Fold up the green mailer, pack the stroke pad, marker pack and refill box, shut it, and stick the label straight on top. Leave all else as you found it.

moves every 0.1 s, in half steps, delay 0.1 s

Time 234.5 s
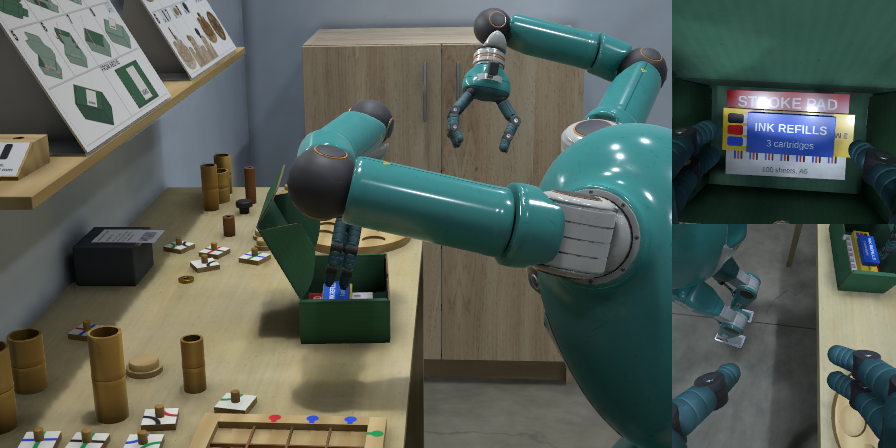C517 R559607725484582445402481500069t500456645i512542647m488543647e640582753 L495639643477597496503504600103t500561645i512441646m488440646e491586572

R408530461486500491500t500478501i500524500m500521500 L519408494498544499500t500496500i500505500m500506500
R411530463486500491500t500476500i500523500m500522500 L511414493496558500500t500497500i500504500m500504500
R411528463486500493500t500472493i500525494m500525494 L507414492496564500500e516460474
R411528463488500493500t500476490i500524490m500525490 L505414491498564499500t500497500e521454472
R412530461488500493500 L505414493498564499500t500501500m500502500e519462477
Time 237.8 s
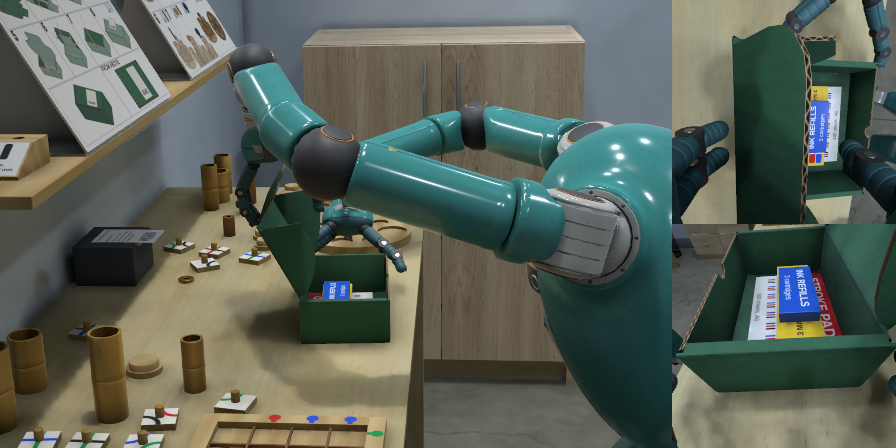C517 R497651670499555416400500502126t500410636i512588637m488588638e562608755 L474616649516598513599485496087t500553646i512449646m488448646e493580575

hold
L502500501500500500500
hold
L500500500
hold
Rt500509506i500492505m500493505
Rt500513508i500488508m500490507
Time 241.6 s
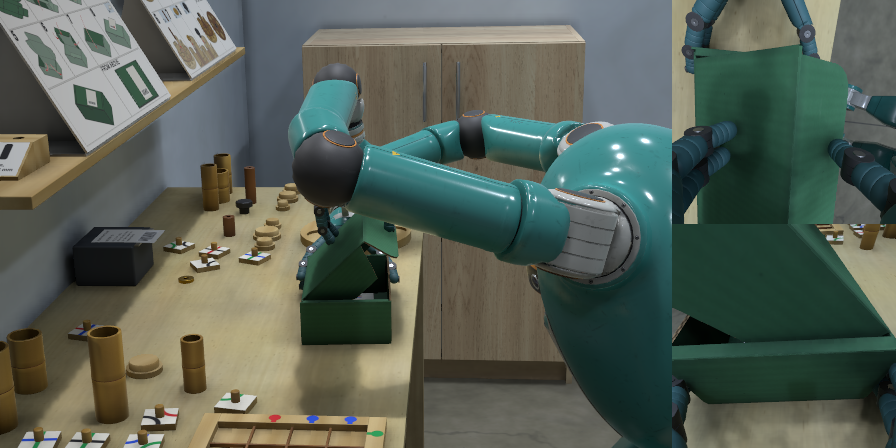C517 R496652668499550413400500502126t500422644i512578644m488575646e562611755 L504626649506599514600494499074t500546646i512458647m488451647e494578567

L502516501501500539500t500495500i500505500m500505500
L497514501502500524500t500494500i500505500m500505500
L496510500t500494500i500505500m500505500
Lt500494500i500505500m500505500
Lt500494500i500504500m500504500
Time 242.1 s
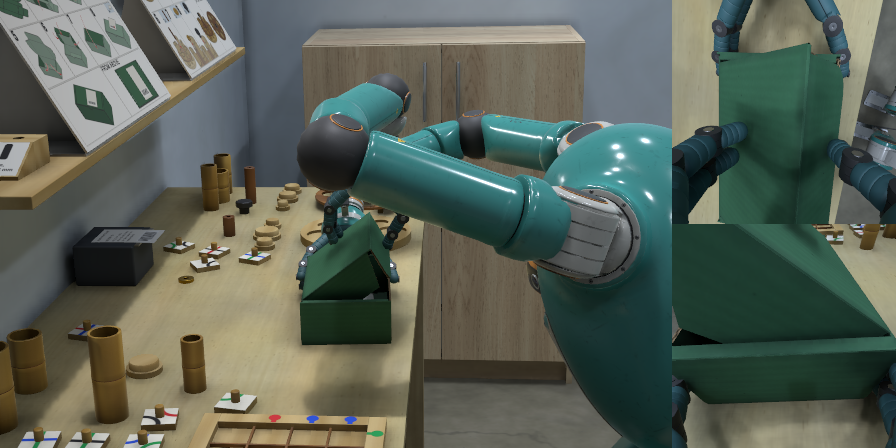C517 R496652668499550413400500502126t500422644i512578644m488575646e562611755 L504629649483597515598517499065t500542645i512464646m488457647e494575568

L500500500t500493500i500504500m500504500
Li500504500m500504500
Lt500493499i500504499m500504499
Lt500494499i500504499m500504499
Lt500494499i500504499m500504499
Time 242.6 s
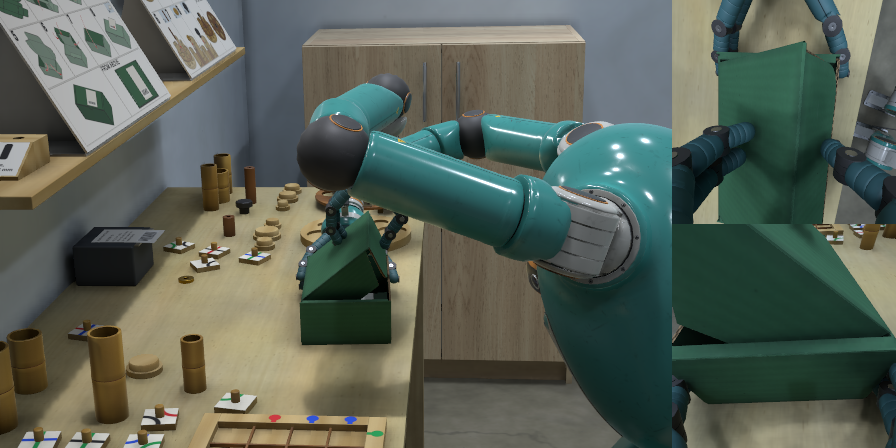C517 R496652668499550413400500502126t500422644i512578644m488575646e562611755 L504629649483597515598517499054t500537645i512470646m488463647e494575568

Lt500494500i500504500m500503500
hold
hold
Lm500501500
L498504499499500502500
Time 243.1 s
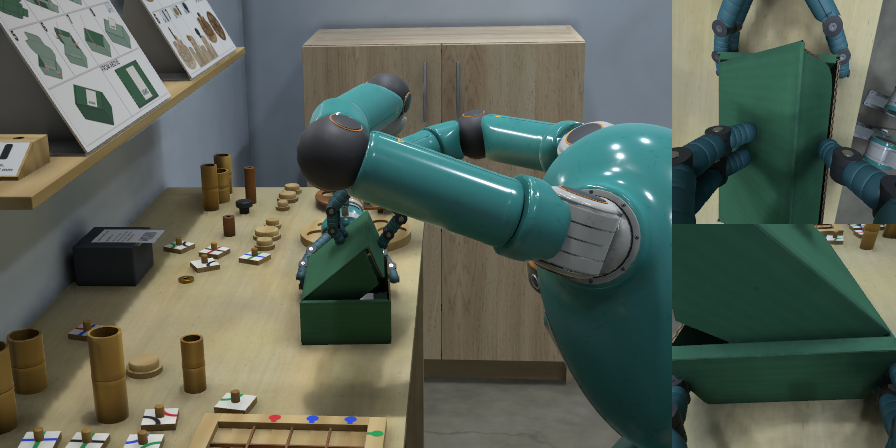C517 R496652668499550413400500502126t500422644i512578644m488575646e562611755 L504629649483597515598517499049t500535645i512471646m488466646e494575568

L496506500500500504500t500497499
L492512499500500506500t500498500i500502500m500499501
L487518500t500499500i500501500m500498501
L485520499i500499500
Ri500493503m500494502 L487518500499500502500t500499500m500498500
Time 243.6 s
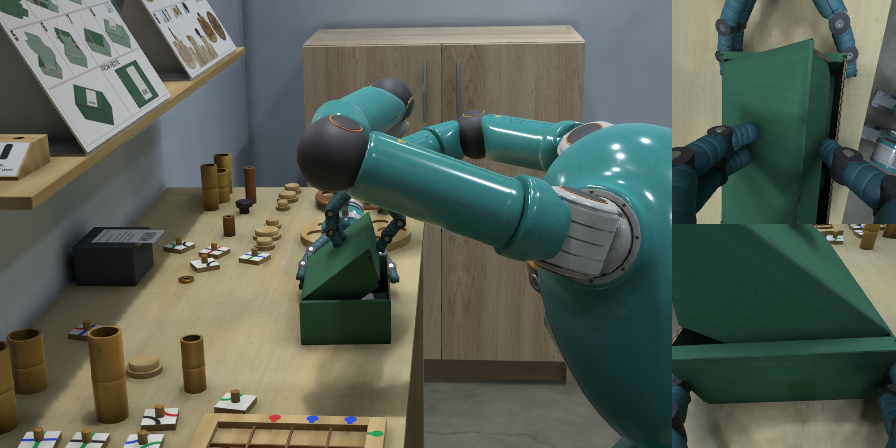C517 R496652668498550413400500502126t500422644i512578644m488575646e562611755 L503630649480597515598521499049t500536646i512472646m488466647e494576568

L494516500500498506500
L500516500500498511500
L504514501501500513500
L506514502501500513500t500496500i500499501
L504512501500500511500
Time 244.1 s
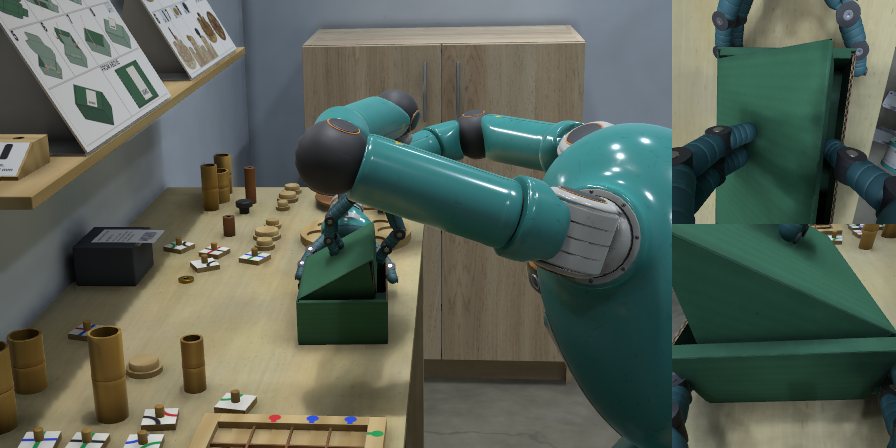C517 R496652668498550413400500502126t500423644i512579643m488576645e562611755 L502634648474595515596527499054t500539646i512471646m488464647e494577569

L502508501
Ri500491504m500492503 Li500501500
Lt500497500
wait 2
L501506498
L503510497499502497500
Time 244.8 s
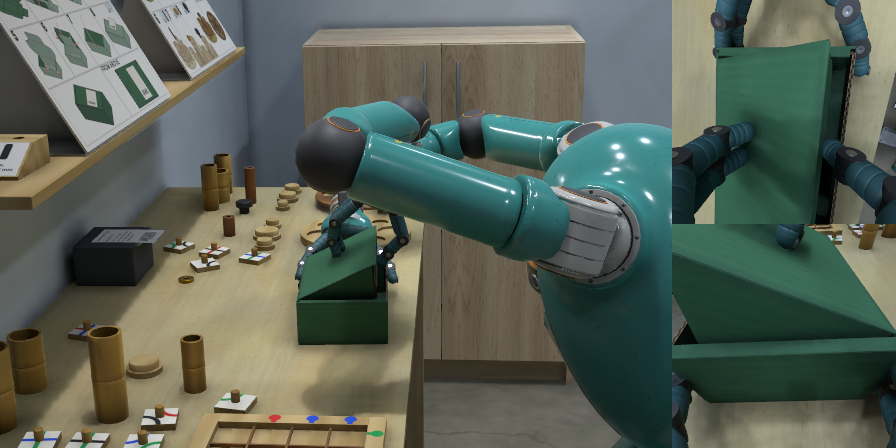C517 R496652668498550413400500502126t500423644i512579643m488576645e562611755 L503635648469594515595531499054t500538646i512469647m488464647e494576570

L505512498
L504508500499500480500
L503498499497500444500
L497490497497500422500
Rt500507503 L494492498499500427500
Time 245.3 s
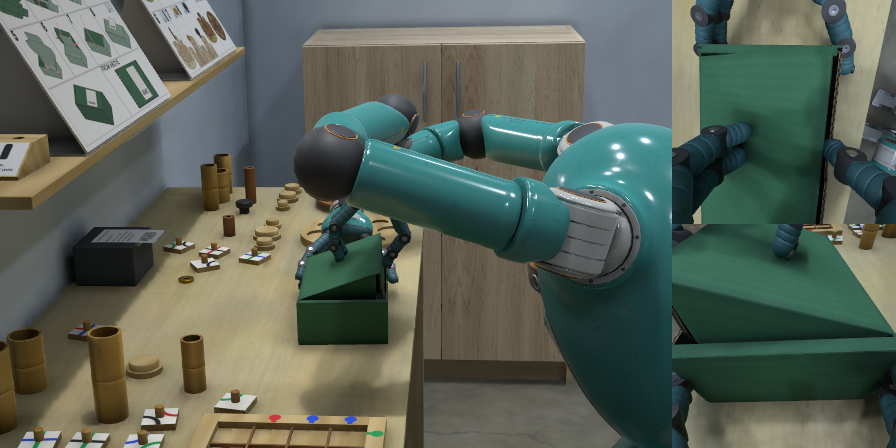C517 R496652668498550413400500502126t500423644i512579643m488575645e562611755 L505636648487598515599513498057t500539646i512467647m488462646e493580567

L498500499500500449500e492532493
L504512500500500483500t500501499i500493499
L511522500500500513500i500493500
L513532500499500536500
L513530500500500540500t500501500
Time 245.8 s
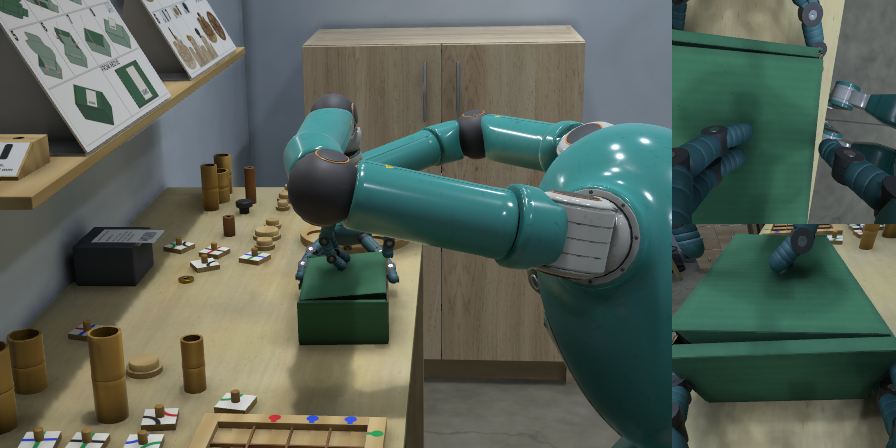C517 R496652668498550413400500502126t500422644i512579644m488575646e562611755 L505637648512598514599488498057t500537645i512465646m488462646e492584566

L508520501501500522500
L502508501500500504500i500499500m500503501
hold
L502506501
hold
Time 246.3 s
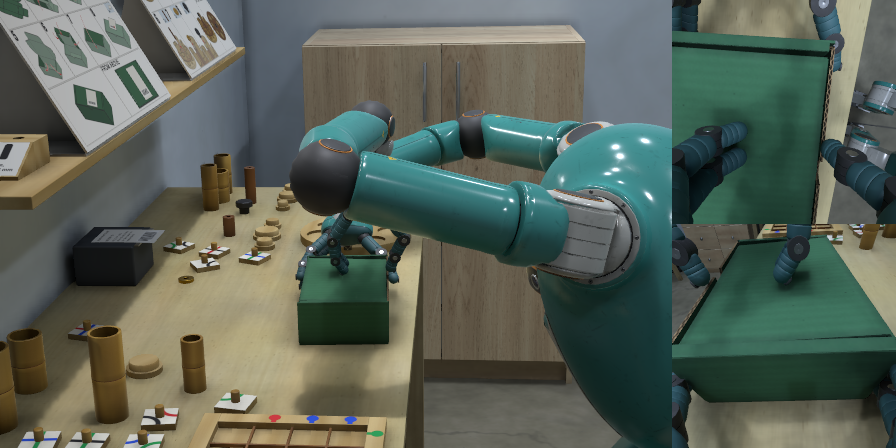C517 R496652668498550413400500502126t500422644i512579644m488575646e562611755 L506640648497599514600503498058t500538645i512463647m488462646e492583567

hold
Rt500505502i500495502m500496502
R500500500t500501500i500499500m500499500
Rt500499499i500501499m500501500
Rt500497498i500503498m500502499 Lm500503501
Rt500496498i500504498m500504499
Rt500494496i500506496m500508495
Rt500491494i500510493m500512492
Ri500506496
Ri500503499m500506496
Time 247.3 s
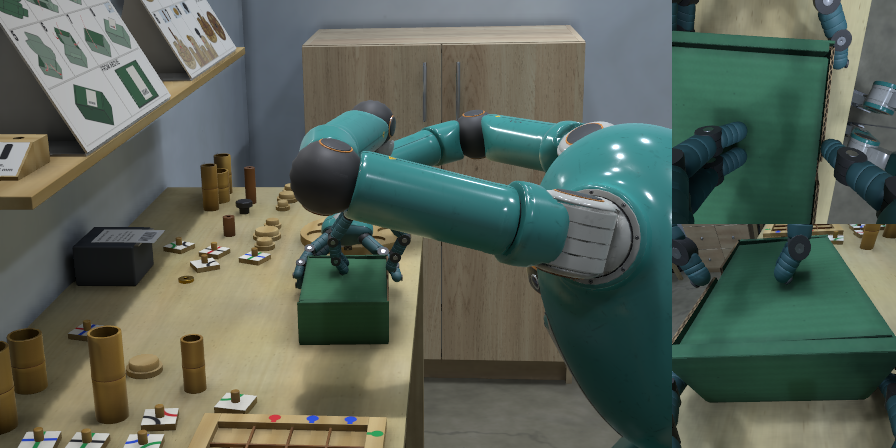C517 R497652668498550413400500502126t500416640i512585639m488583642e562611755 L506640648497599514600504498058t500538645i512463647m488462647e492583567

Ri500500501
Ri500499501 L502498501m500503500
Ri500499500 L502476501
R499498508504500500500 L502452501m500501500
R502490524513502499500 L500442500m500499500e510468495
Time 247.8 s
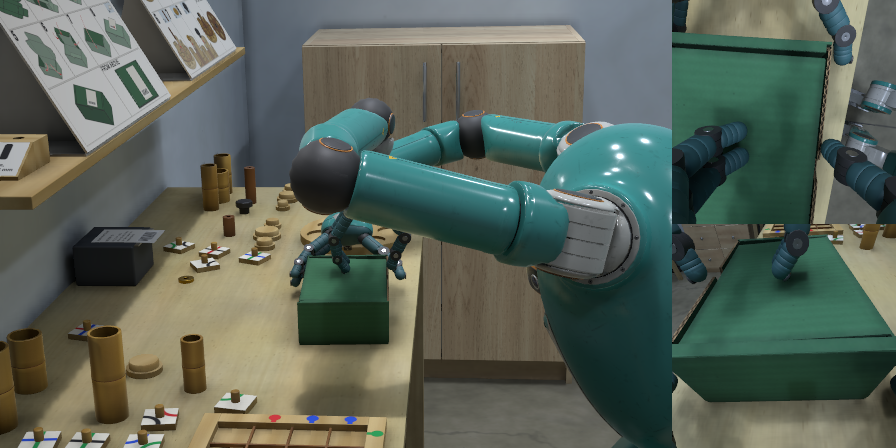C517 R496652668498550413400500502126t500410636i512588638m488589638e562611755 L506638648498599514600503498057t500538645i512463647m488465647e492582567

R502480539522502499500 L500450500m500498500
R503472544526502499500 L500474500
R502462541528502500500
R505444534528502500500
R506442524524500498500
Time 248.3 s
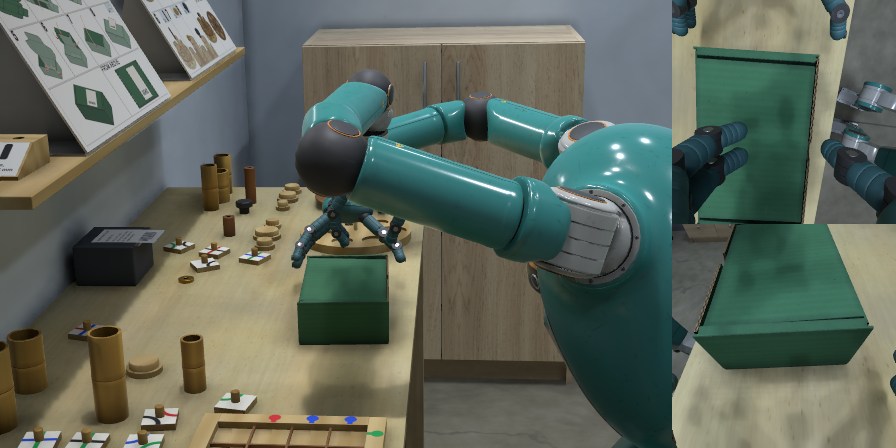C517 R497646677497565424400500503126t500410636i512588638m488589638e565601756 L506628648498599514600502498058t500538645i512463647m488463647e494577566

R504466512
R500490504
R500500500500500500500
hold
hold
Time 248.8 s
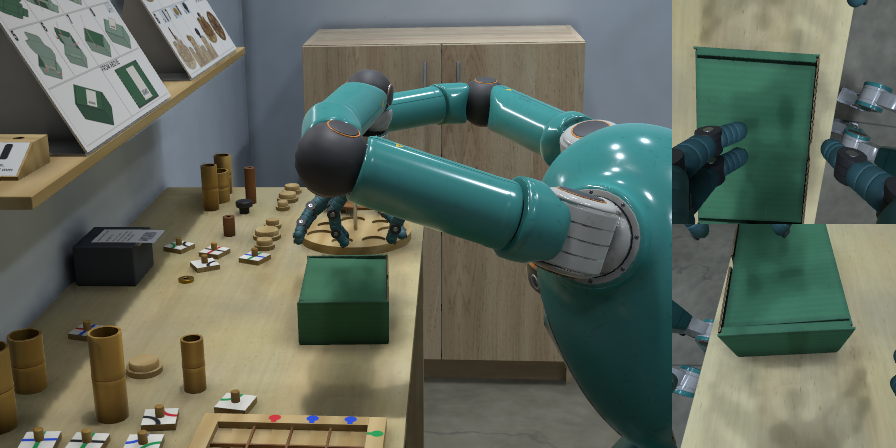C517 R498638681498573432400500504126t500411636i512588638m488589638e565595756 L506628648498599514600502498058t500538645i512463647m488463647e494577566

R482462515506506507500t500506504i500493504m500492505e501476496 L495482468505500498500t500495500i500505500m500505500
R461430530514512514500t500511508i500488508m500486509e501456492 L489468436513498494500
R442434540523516519500t500511507 L487476410518498492500t500495500i500505500m500505500
R430464551528520523500t500511506i500490506m500487505 L484496398519498490500t500495500i500505500m500506500
R423486559531522526500t500512503i500488503m500486502 L481506395519498490500t500498500i500502500m500502500
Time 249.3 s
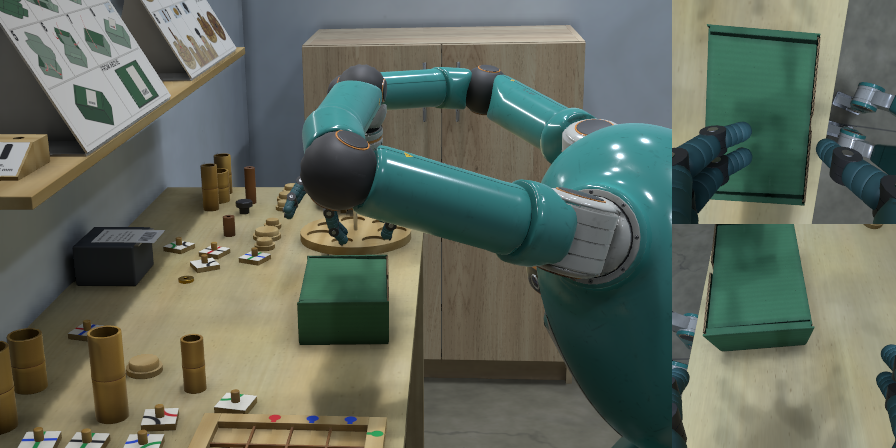C517 R490628687486579440401490511126t500419642i512580643m488579644e565588755 L504623636502598522600499499049t500534645i512467647m488467647e497578550

R419496562531524526500t500509502i500488502m500488501 L481506395519498490500t500490498i500508498m500508498e573522367
R420498560531524526500i500489501m500488500 L483504396519498490500t500497499i500503499m500503499e588514377
R419498562533524527500t500502500i500488500m500488500 L481504395519498488500t500491498i500507498m500508498e598510391
R420498560532524529500t500504500i500489500m500488500 L481506395519498488500t500503501i500499501m500498501
R420498560532524529500t500510500i500489500m500488500e481484482 L481506395519498490500
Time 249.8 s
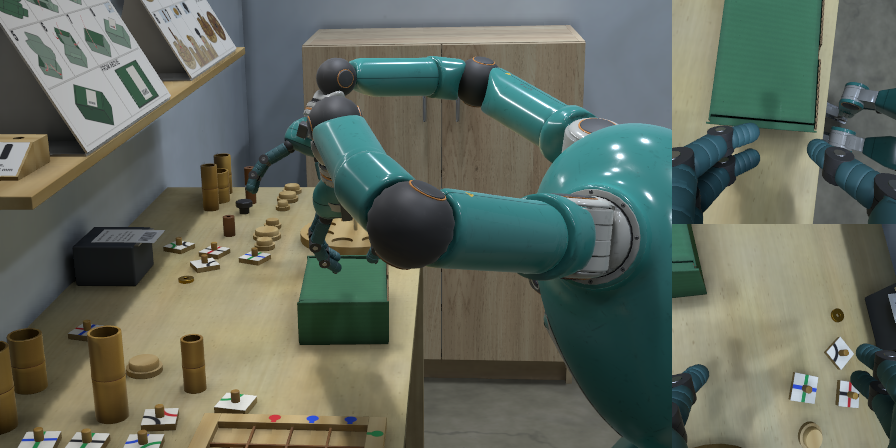C517 R465626706453585474412459525111t500431646i512561647m488558647e561584751 L499625605511590542599488500034t500525644i512474645m488475646e524584510

R420498560532524529500t500511500i500489500m500488500 L483504396519498490500
R421492558530524528500t500510500i500489500m500488500 L485504403519498490500
R418492559531524526500t500509500i500489500m500488500 L490504441
R418490561533524527500t500509500i500489500m500488500 L495502479503500499500
R418492561532524529500t500509500i500489500m500488500e458506465 L498500499
